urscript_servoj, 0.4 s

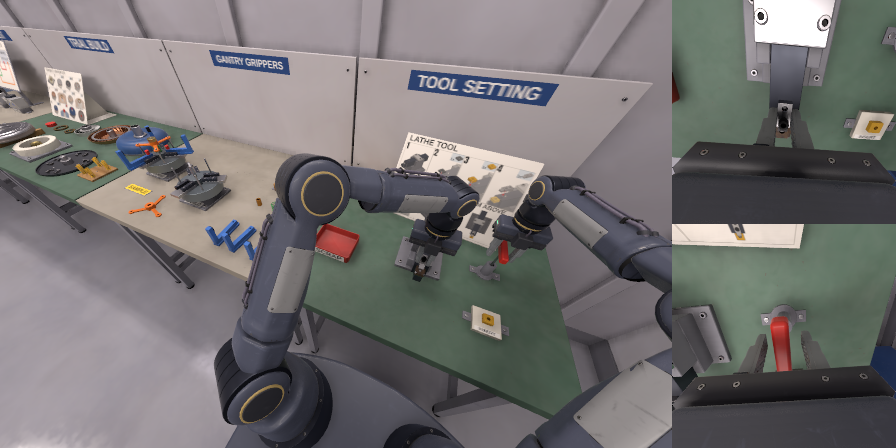R joints 11 45 26 63 -38 82 -163, 590 -239 101, -1 0 -100, 0 -100 0, 44. L joints -28 45 10 77 -24 72 47, 477 -40 106, -1 0 -100, 0 -100 0, 17. Torso joints 462. Base. Camera 47 32 627, 63 29 -72, 41 -91 0
servoj([0.1886, 0.7807, 0.4487, 1.0961, -0.6666, 1.4272, -2.8517]) # right
rq_move(152) # right
servoj([-0.4951, 0.7890, 0.1752, 1.3464, -0.4246, 1.2636, 0.8167]) # left
rq_move(216) # left
set_torso([0.462])
set_base([0.000, 0.000, 0.0000])

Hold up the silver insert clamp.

rq_move(255) # left
set_base([0.000, 0.000, -0.0001])
